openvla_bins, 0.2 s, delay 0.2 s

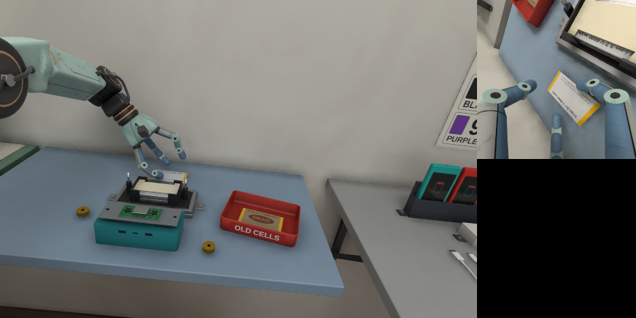R -189 11 792, 57 74 35, -82 51 26, 71, tips 0 -44 147, 38 22 146, -38 22 146. Camera 1275, 12 -89 -44

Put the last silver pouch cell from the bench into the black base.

128 128 128 128 128 128 129 128 128 128 128 128 128 128 128 128
